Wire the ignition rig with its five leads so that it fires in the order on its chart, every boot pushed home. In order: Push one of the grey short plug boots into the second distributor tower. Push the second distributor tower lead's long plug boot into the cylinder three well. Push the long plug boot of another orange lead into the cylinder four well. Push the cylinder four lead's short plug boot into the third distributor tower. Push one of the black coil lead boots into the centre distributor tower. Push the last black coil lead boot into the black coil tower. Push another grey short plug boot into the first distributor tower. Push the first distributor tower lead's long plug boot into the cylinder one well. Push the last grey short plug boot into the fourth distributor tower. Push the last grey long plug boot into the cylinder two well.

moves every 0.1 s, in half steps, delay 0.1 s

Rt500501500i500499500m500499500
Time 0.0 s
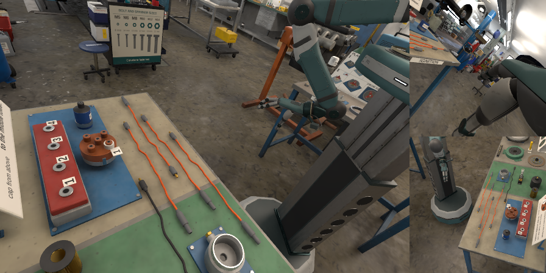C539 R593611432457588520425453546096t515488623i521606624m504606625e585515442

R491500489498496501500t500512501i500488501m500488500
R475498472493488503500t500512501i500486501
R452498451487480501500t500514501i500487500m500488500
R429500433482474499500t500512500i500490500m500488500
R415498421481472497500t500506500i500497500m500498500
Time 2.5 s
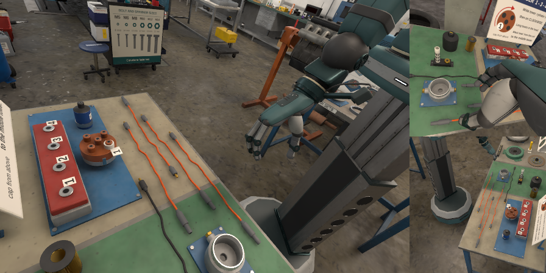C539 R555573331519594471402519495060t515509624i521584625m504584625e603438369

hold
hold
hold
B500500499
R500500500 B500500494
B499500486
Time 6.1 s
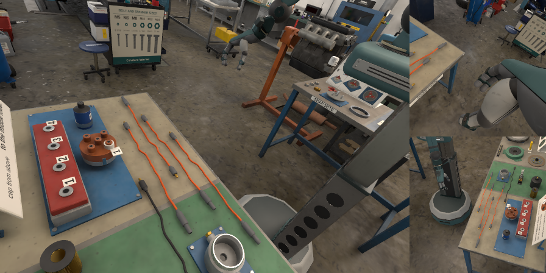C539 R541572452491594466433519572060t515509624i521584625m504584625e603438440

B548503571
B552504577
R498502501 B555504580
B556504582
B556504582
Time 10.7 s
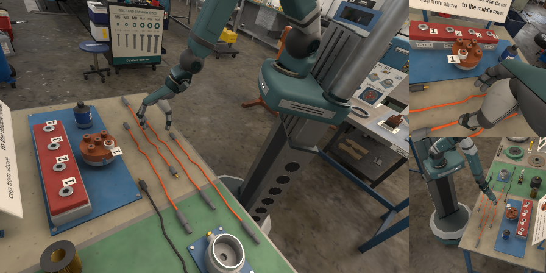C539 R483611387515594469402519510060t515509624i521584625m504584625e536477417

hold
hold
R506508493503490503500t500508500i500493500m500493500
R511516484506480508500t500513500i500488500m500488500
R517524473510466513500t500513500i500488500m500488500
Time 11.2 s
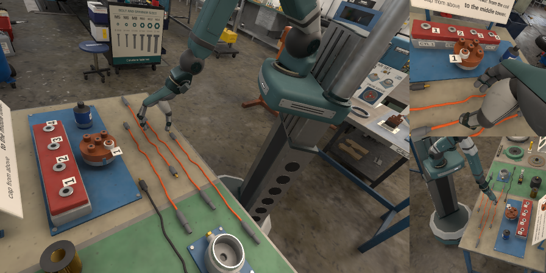C539 R483612386515595471402518506052t516513624i521580625m504580625e536477416

R522530464514458518500t500502500i500498500m500499500
R527538462517452519500t501513497i500492498m500497499
R529542461517452519500t500503500i500496500m500496500
R530546463517454519500t499502500m500496500
R532548464514458518500t499500500m500500501
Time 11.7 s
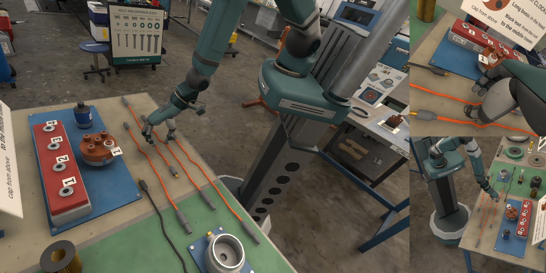C539 R489622378508599489405504469028t516526624i521568625m504570625e534483409

R532546469510468513500t501516496i500490498m500496499
R528540475505480507500t500504499i500496499m500498499
R518524486t500495501i500503500m500499500
Ri500506501
Ri500504501m500501501
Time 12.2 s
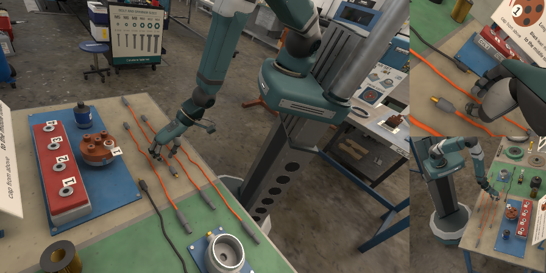C539 R495631373501600497413500450024t515529623i521566625m504568625e532492401

Rt500498501
R502502499
R510508493500496500500
R522516486500494500500
R532530479500492500500
R538542477500490500500
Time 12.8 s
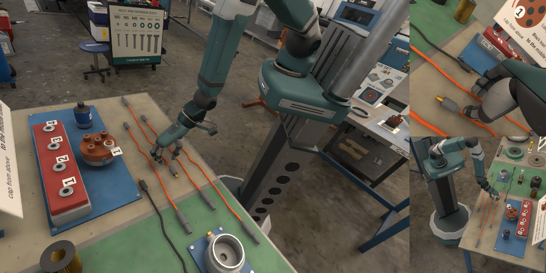C539 R497632371501600497414500449029t515525624i521569625m504569625e532493399

R528544484
R514538492
R506528498
R502520499
R500510500500500500500
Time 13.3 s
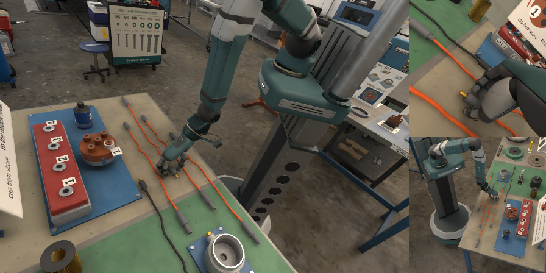C539 R502642368502600497417500445029t515525624i521569625m504569625e531502394

hold
hold
R501506502490512498500t500504499i500498499
R500502504480526498500t501513497i500492498m500497499
R501500506474530496500t502520494i499488497m500494498
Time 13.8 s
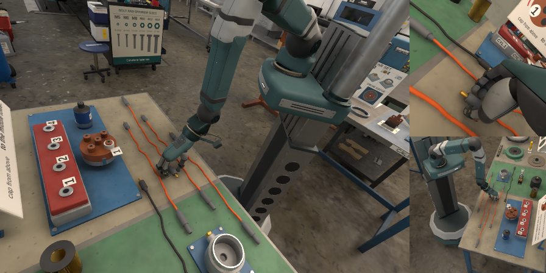C539 R502642368502600495415499447028t514525624i521568625m504569625e530502394

R501500506474530496500t502518494i499489497m500494498
R501500506473528499500t502514496i500490497m500494499
R501500506474524500500i500489497
R502500504483514501500
Rt501514496i499489497m500494499
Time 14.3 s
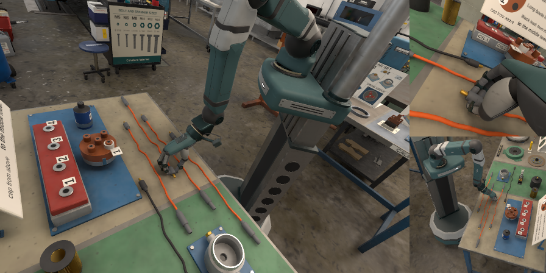C539 R502642368500596472405492471014t516535622i521563624m504565624e528506394

Rt501511497i499492498m500495499
Rt501508498i500494498m500496499
Rt500505499i500496499m500498500
Rt500502500i500498500m500499500
Rt500501500i500499500
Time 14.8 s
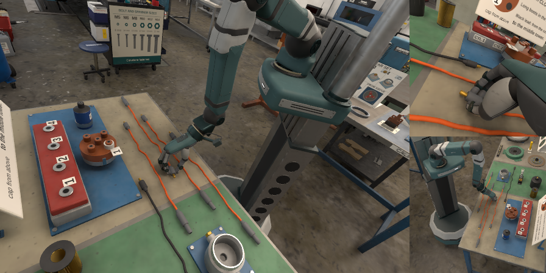C539 R502642368499595469404490473015t515534623i521563625m504565625e528507394

Rt500500499m501500500
Rt500499500i500500499
Rt500499500i500501500m500501500
Rt500501500i500499500m499500500
Rt501508498i500495499m499497500
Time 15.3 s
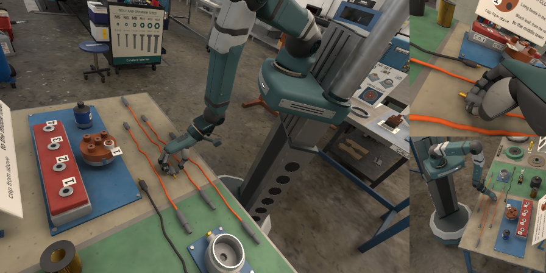C539 R502642368499595469404491473017t515532623i521563625m505565625e528507394

Rt502517495i499489497m500494499
Rt503521492i499487495m500493497
Rm500493497
Rt502520492i500486495m500492497
Rt502519493
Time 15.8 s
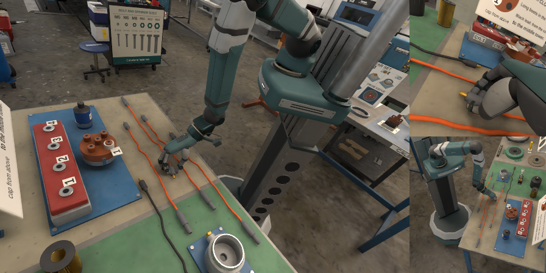C539 R502642368499595469404490473013t516535623i520562625m504564624e528507394

hold
hold
hold
R500500500
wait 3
R498484501
R498462501501498502500
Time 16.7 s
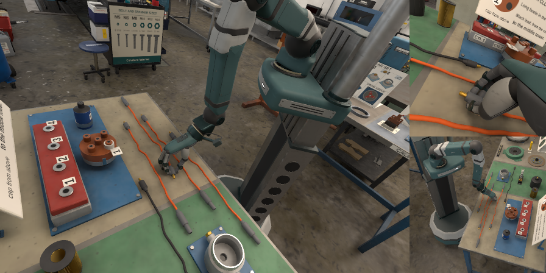C539 R502642368499595469404491473013t516535623i521562625m504564625e528507394

R488428498507490510500
R476404495513480520500
R463406490520470531500
R456426484526466535500
R450446480529464536500
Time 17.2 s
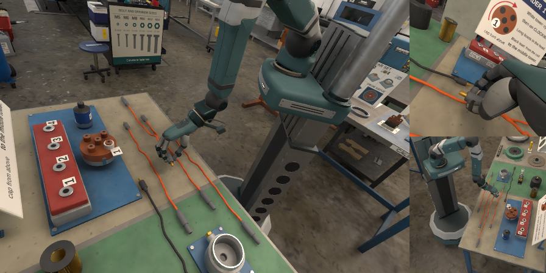C539 R498624368490597477410481460013t516535623i521562625m504564625e534491399

R447458477530464535500
R445466478531466537500
R445472478531468537500
R442476482530470539500t501520492m501492497
R439480485530470539500
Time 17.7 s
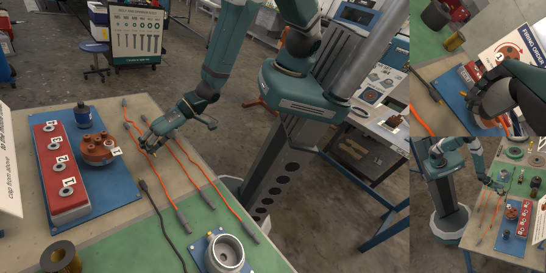C539 R483613363464593496436472429013t516535623i521562625m504564625e536486401

R436482489531472541500
R435486491532474543500
R433488496533478545500
R430492500533480545500
R426494501533482545500
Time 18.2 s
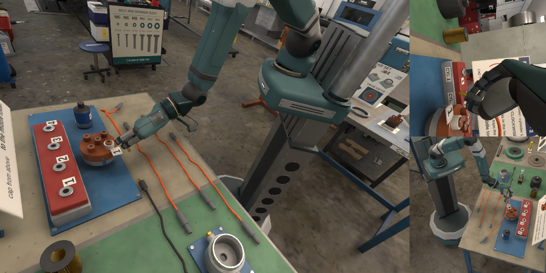C539 R465608360432573507465477409013t516535623i521562625m504564625e533491400

R427498503533484545500
R432500504532488543500
R440504502528490538500
R453508503522494530500
R469514503516496521500
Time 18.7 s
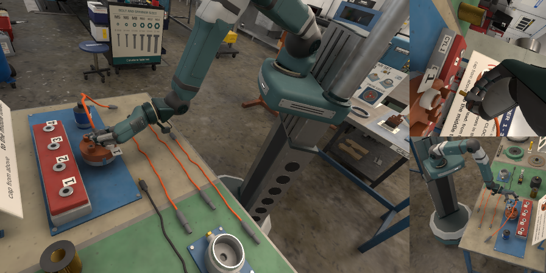C539 R446606361409540513483494402013t516535623i521562625m504564625e526502400

R485510500509498511500
hold
hold
hold
R500500500
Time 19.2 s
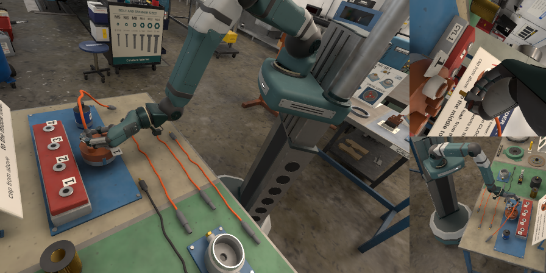C539 R442608361405530514486500401013t516535623i521562625m504564625e524507400

hold
Rt499520492i499487496
hold
hold
hold
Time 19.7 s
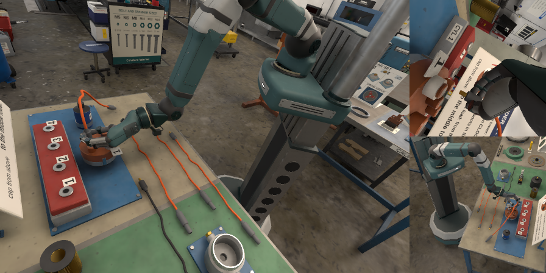C539 R442608361405530514486500401013t516535623i521562625m504564625e524507400

hold
hold
R499510503500500504500
R497520503499500507500
R497522503
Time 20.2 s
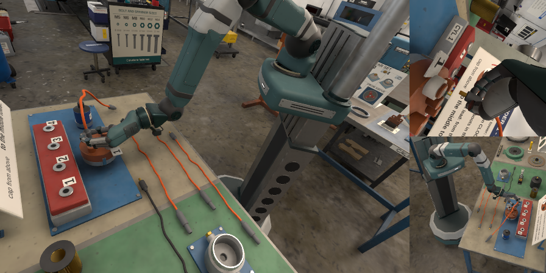C539 R442608361405529514486500401013t516535623i521562625m504564625e524508400

R499514503
R501510502
R501512502
hold
hold
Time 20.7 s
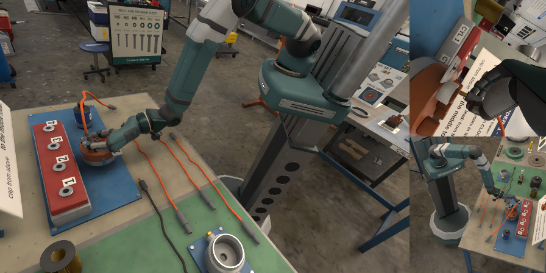C539 R441612361405526514486499401013t515535623i521562625m504564625e523512399

hold
hold
hold
R501500502
R500494500
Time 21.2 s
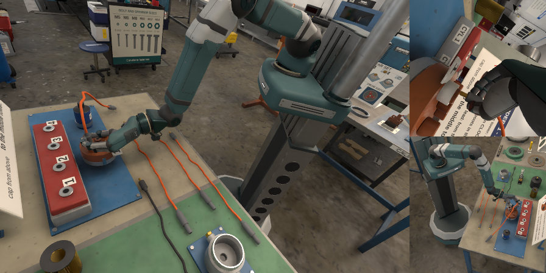C539 R441612361404526514486499401013t514535623i521562625m504564625e523513399

R500494500
R501498497
R502506499
R500510500
R500508500
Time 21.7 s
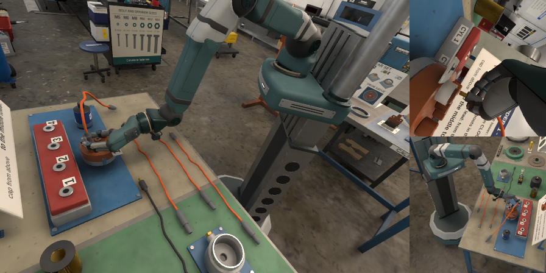C539 R442612361405527513486499401013t515535623i521562625m504564625e523512399

Rt502520492
hold
hold
hold
hold
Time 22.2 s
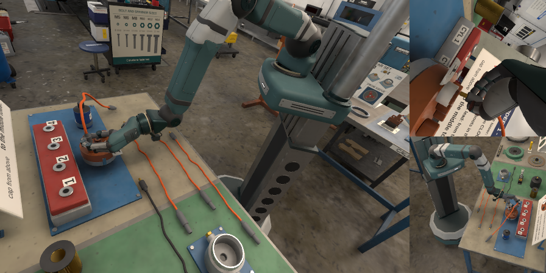C539 R442612361404526513486499401013t514535623i521562625m504564625e523513399

hold
hold
hold
Rt504520492m500491496
hold
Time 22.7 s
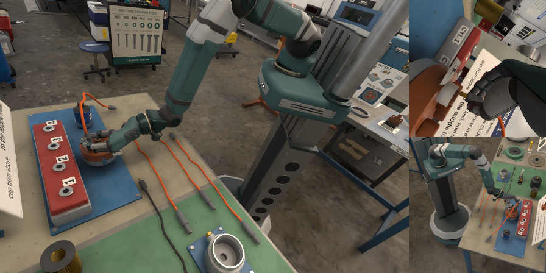C539 R442612361404526513486499401013t514535623i521562625m504564625e523513399

hold
R501502502
R500496500
R500492500
hold
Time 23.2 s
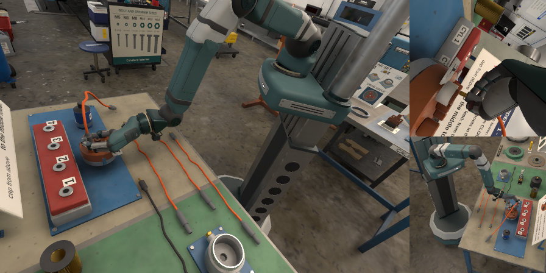C539 R442612361405527513486499401013t516535623i521562625m504564625e523512399

hold
hold
hold
hold
hold
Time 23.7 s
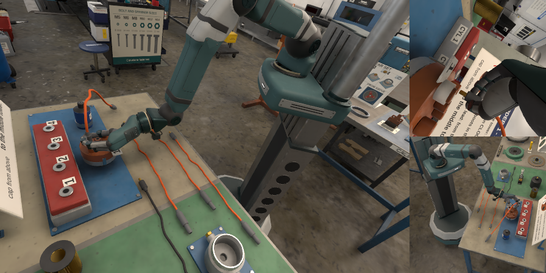C539 R442611361405527513486499401013t517535623i521562625m504563624e523511399

hold
R496502502498500501500t500520492m501493497
R494506502
R494510502498500501500
R498510501
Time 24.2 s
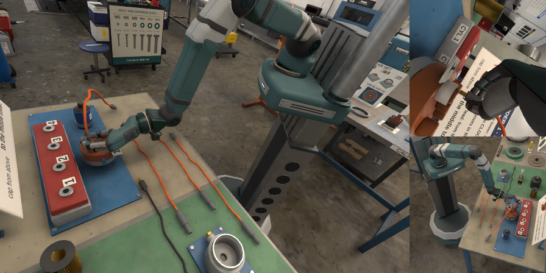C539 R441612361405527513485498401013t516535623i521562625m504563624e523512399

R500510500500500500500
hold
hold
R501508502
hold
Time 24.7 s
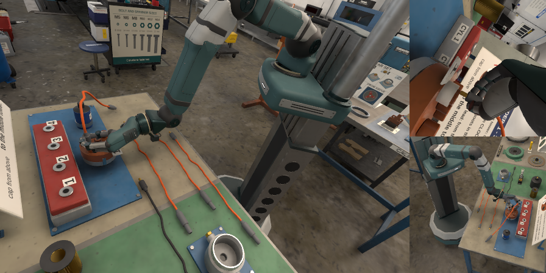C539 R441612361404526513485497401013t515535623i521562625m504564625e522513399

hold
R501502502
R501496502
R503496503
R507500506
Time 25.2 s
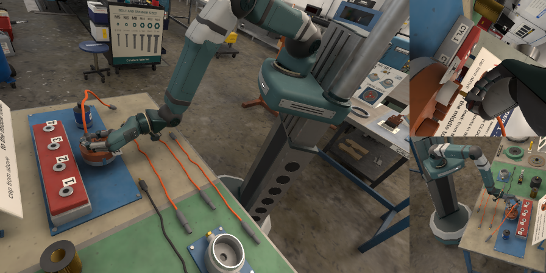C539 R441612361404526513485498401013t516535623i521562625m504564625e522513399

R506506504
R503510503
hold
R501508502
hold
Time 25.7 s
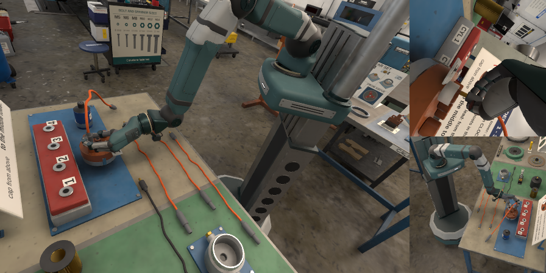C539 R442612362404526513485497401013t515535623i521562625m504564625e522513399

hold
hold
hold
hold
hold
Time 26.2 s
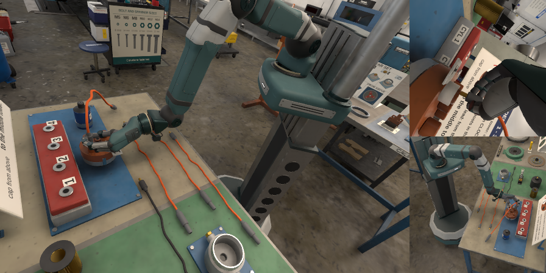C539 R442612362404526513485497401013t515535623i521562625m504564625e522513399

R500500500
R501496502
R501494502
hold
R500498500
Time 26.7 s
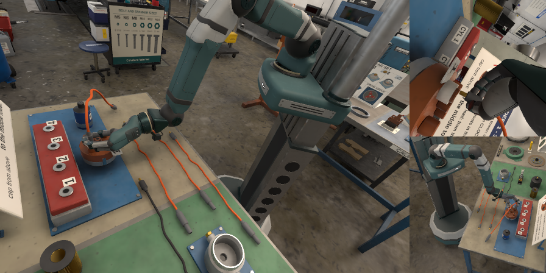C539 R442611362404526513485498401013t516535623i521562625m504564625e523512399

hold
hold
hold
hold
hold
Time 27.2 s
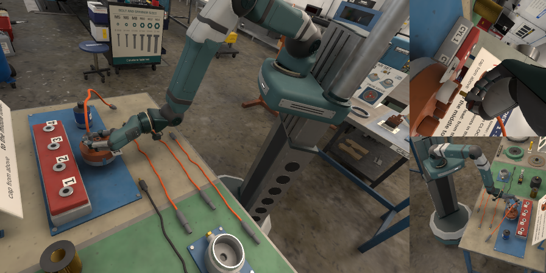C539 R442611362404526513485498401013t516535623i521562625m504564625e523512399

R499496498498500501500
R498494496494500502500
R498498496
R499504498
R500510500
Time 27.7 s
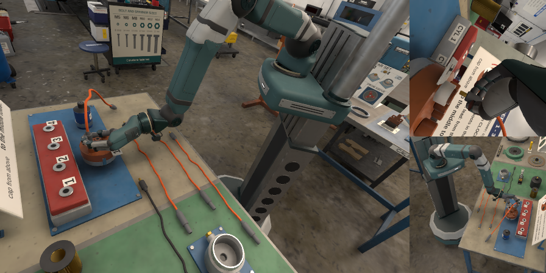C539 R442611361404526513485495401013t516535623i521562625m504564625e523512399

R500512500
hold
hold
hold
hold
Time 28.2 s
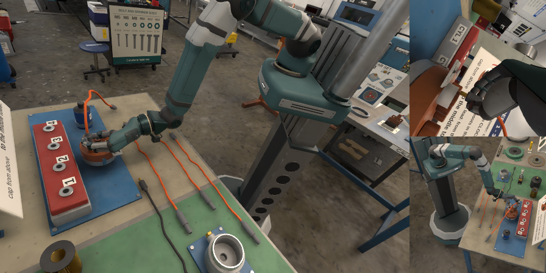C539 R442612361404525513485495401013t515535623i521562625m504564625e522514399

R501506502
hold
hold
R501500502
R501494502
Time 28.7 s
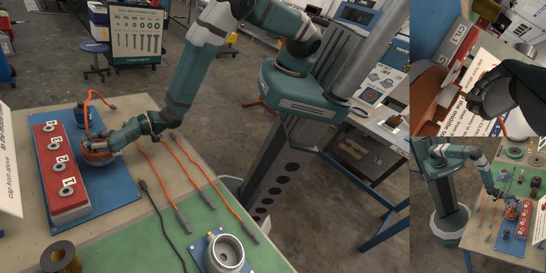C539 R442612361404525513485495401013t515535623i521562625m504564625e522514399

R500494500
R500494500
hold
hold
R498496501503500488500
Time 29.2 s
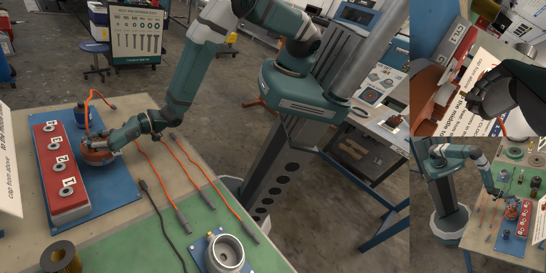C539 R442611361404526513485495401013t516535623i521562625m504564625e523512399

R498492501506502480500
R501494502506502484500
R501504502
R500512500
R500512500
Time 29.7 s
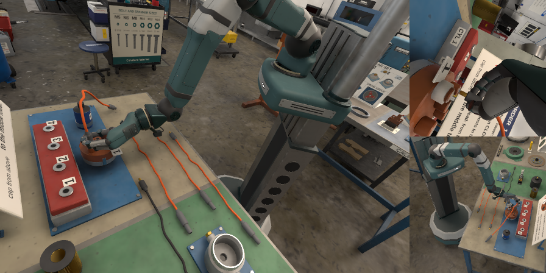C539 R442611361407535514485500401013t516535623i521562625m504564625e524508400

R502508499500500500500
hold
hold
hold
hold
